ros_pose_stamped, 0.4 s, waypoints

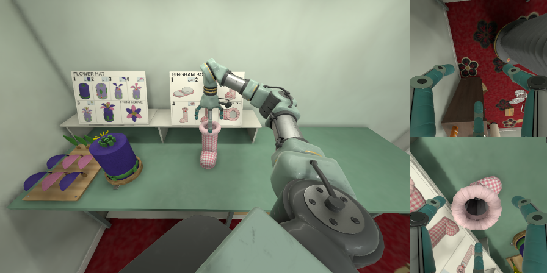R 519 -442 243, 1 0 -100, 15 99 0, 132, tips 0 -74 146, 64 37 147, -64 37 147. L 347 358 291, 0 0 -100, -26 -96 0, 100, tips 0 58 147, 50 -29 147, -50 -29 146. Base. Head -40 40. Camera 90 -55 631, 59 -49 -65, -64 -77 0
right_pose: {position: {x: 0.5190, y: -0.4420, z: 0.2426}, orientation: {x: 0.076, y: 0.997, z: -0.001, w: 0.005}}
right_gripper: {position: 0.1322}
right_thumb: {thumb_x: 0.0000, thumb_y: -0.0740, thumb_z: 0.1464}
right_index: {index_x: 0.0643, index_y: 0.0368, index_z: 0.1470}
right_middle: {middle_x: -0.0643, middle_y: 0.0369, middle_z: 0.1468}
left_pose: {position: {x: 0.3473, y: 0.3579, z: 0.2906}, orientation: {x: 0.991, y: -0.133, z: 0.001, w: 0.001}}
left_gripper: {position: 0.1000}
left_thumb: {thumb_x: 0.0000, thumb_y: 0.0582, thumb_z: 0.1466}
left_index: {index_x: 0.0498, index_y: -0.0291, index_z: 0.1469}
left_middle: {middle_x: -0.0503, middle_y: -0.0292, middle_z: 0.1465}
base: {forward: 0.0000, left: 0.0000, turn_left: 0.000}
head: {pan: -0.696, tilt: 0.699}

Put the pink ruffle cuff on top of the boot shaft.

right_pose: {position: {x: 0.4252, y: -0.3973, z: 0.3011}, orientation: {x: 0.076, y: 0.997, z: -0.001, w: 0.004}}
right_index: {index_x: 0.0648, index_y: 0.0364, index_z: 0.1469}
right_middle: {middle_x: -0.0643, middle_y: 0.0371, middle_z: 0.1468}
left_pose: {position: {x: 0.3473, y: 0.3581, z: 0.2905}, orientation: {x: 0.991, y: -0.133, z: 0.000, w: 0.001}}
left_gripper: {position: 0.0999}
left_thumb: {thumb_x: 0.0000, thumb_y: 0.0583, thumb_z: 0.1467}
left_index: {index_x: 0.0500, index_y: -0.0292, index_z: 0.1469}
left_middle: {middle_x: -0.0500, middle_y: -0.0295, middle_z: 0.1471}
